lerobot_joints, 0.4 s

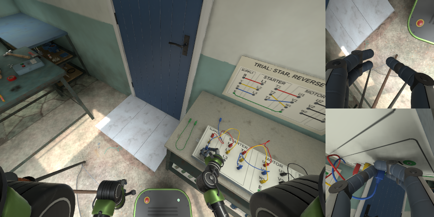R joints -15 -41 124 -75 -55 -51, 375 -269 839, 74 -6 -67, -25 90 -36, 4, tips 0 -13 144, 12 0 141, -12 18 146. L joints -3 -48 130 4 -95 13, 192 221 752, 43 7 -90, -89 -16 -44, 21, tips 0 20 145, 12 -19 147, -12 -19 147. Torso joints 609. Base. Head 0 53. Camera 104 0 1607, 61 0 -80, 0 -100 0
{"right_j1.pos": -14.5, "right_j2.pos": -41.1, "right_j3.pos": 124.0, "right_j4.pos": -75.0, "right_j5.pos": -54.6, "right_j6.pos": -50.6, "right_grip.pos": 4, "right_thumb_x.pos": 0.0, "right_thumb_y.pos": -13.0, "right_thumb_z.pos": 143.8, "right_index_x.pos": 11.5, "right_index_y.pos": -0.5, "right_index_z.pos": 141.0, "right_middle_x.pos": -11.5, "right_middle_y.pos": 17.5, "right_middle_z.pos": 146.5, "left_j1.pos": -3.0, "left_j2.pos": -48.2, "left_j3.pos": 129.5, "left_j4.pos": 3.5, "left_j5.pos": -94.9, "left_j6.pos": 12.6, "left_grip.pos": 17, "left_thumb_x.pos": 0.0, "left_thumb_y.pos": 19.6, "left_thumb_z.pos": 144.9, "left_index_x.pos": 11.5, "left_index_y.pos": -18.6, "left_index_z.pos": 147.0, "left_middle_x.pos": -11.5, "left_middle_y.pos": -19.0, "left_middle_z.pos": 146.8, "t1.pos": 608.9, "forward.pos": 0.0, "left.pos": 0.0, "turn_left.pos": 0.0, "pan.pos": 0.0, "tilt.pos": 52.7}

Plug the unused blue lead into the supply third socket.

{"right_j1.pos": -15.6, "right_j2.pos": -42.6, "right_j3.pos": 127.2, "right_j4.pos": -74.0, "right_j5.pos": -56.1, "right_j6.pos": -52.3, "right_grip.pos": 18, "right_thumb_x.pos": 0.0, "right_thumb_y.pos": -19.1, "right_thumb_z.pos": 145.3, "right_index_x.pos": 11.5, "right_index_y.pos": 21.6, "right_index_z.pos": 147.0, "right_middle_x.pos": -11.5, "right_middle_y.pos": 19.2, "right_middle_z.pos": 146.5, "left_j1.pos": -2.9, "left_j2.pos": -48.2, "left_j3.pos": 129.4, "left_j4.pos": 3.5, "left_j5.pos": -94.9, "left_j6.pos": 12.6, "left_grip.pos": 17, "left_thumb_x.pos": 0.0, "left_thumb_y.pos": 19.7, "left_thumb_z.pos": 144.9, "left_index_x.pos": 11.5, "left_index_y.pos": -18.5, "left_index_z.pos": 147.0, "left_middle_x.pos": -11.5, "left_middle_y.pos": -19.9, "left_middle_z.pos": 146.9, "t1.pos": 609.1, "forward.pos": -0.1, "left.pos": 0.0, "turn_left.pos": 0.0, "pan.pos": 0.0, "tilt.pos": 52.7}
